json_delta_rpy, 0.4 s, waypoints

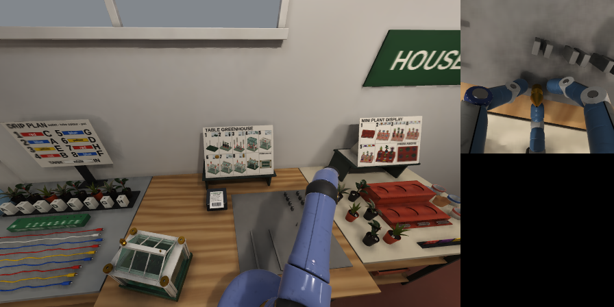R 541 -407 28, 0 0 -100, 96 -28 0, 28, tips 0 -22 147, 19 11 146, -19 11 147. Base. Camera 27 143 805, 81 -8 -58, -9 -100 0

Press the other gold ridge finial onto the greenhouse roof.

{"arm": {"position": {"x": -0.1, "y": -0.1, "z": 0.2}, "rotation": {"roll": 0.0, "pitch": -0.1, "yaw": 0.0}, "grip": 0.12, "thumb": {"thumb_x": 0.0, "thumb_y": 6.0, "thumb_z": 0.0}, "index": {"index_x": -4.0, "index_y": -2.0, "index_z": 0.0}, "middle": {"middle_x": 4.0, "middle_y": -3.0, "middle_z": 0.0}}, "base": {"forward": 0.3, "left": -0.3, "turn_left": 0.0}}
